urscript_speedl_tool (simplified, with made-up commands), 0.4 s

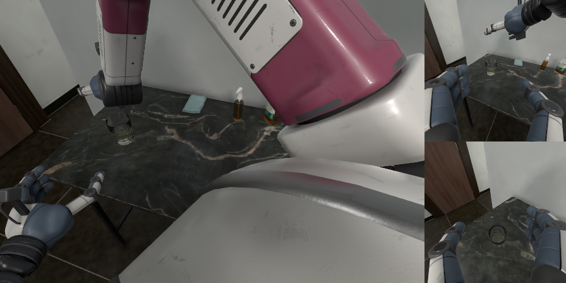R -297 334 565, -50 41 76, 83 0 55, 113, tips 0 -67 145, 23 64 146, 0 64 147, -23 64 147. L -298 391 278, -6 17 98, 100 0 6, 95, tips 0 57 145, 23 -56 147, 0 -55 147, -23 -56 147. Camera 620, 0 71 71, 100 0 0

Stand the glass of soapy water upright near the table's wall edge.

right: speedl(in_tool([-0.026, 0.002, 0.014, 0.00, 0.00, 0.00]), a=5)
right: rq_move(27)
right: set_thumb([0.000, 0.000, 0.000])
right: set_index([0.000, 0.000, 0.000])
right: set_middle([0.000, 0.000, 0.000])
right: set_ring([0.000, 0.000, 0.000])
left: speedl(in_tool([-0.026, 0.000, 0.005, 0.00, 0.00, 0.00]), a=5)
left: rq_move(62)
left: set_thumb([0.000, 0.000, 0.000])
left: set_index([0.000, 0.000, 0.000])
left: set_middle([0.000, 0.000, 0.000])
left: set_ring([0.000, 0.000, 0.000])
